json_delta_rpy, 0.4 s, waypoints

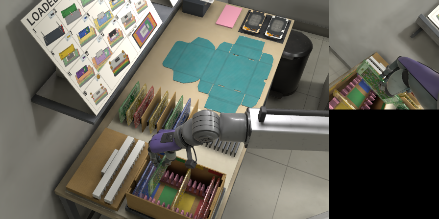R 700 493 218, 2 0 -100, 90 43 1, 4, tips 15 39 122, 23 60 122, 6 56 124, -8 28 65, -17 31 56. Base. Camera 292 946 1205, 42 -48 -77, -76 -65 0

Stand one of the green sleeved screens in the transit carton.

{"arm": {"position": {"x": -0.4, "y": -0.1, "z": -57.9}, "rotation": {"roll": -0.5, "pitch": -0.8, "yaw": 3.5}, "grip": 0.00, "thumb": {"thumb_x": -1.5, "thumb_y": 11.1, "thumb_z": -4.1}, "index": {"index_x": -0.1, "index_y": -3.0, "index_z": -0.7}, "middle": {"middle_x": -0.5, "middle_y": -8.7, "middle_z": -4.3}, "ring": {"ring_x": -0.2, "ring_y": 0.1, "ring_z": -1.7}, "little": {"little_x": 0.5, "little_y": -0.2, "little_z": 1.1}}, "base": {"forward": -0.1, "left": -0.1, "turn_left": 0.0}}
